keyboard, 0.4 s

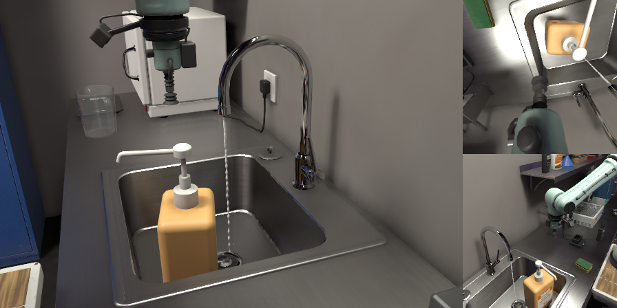R -99 189 641, 0 100 -1, -31 0 95, 40. Camera 485, -1 40 92, 100 3 0

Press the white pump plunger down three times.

> a3 f41 w73
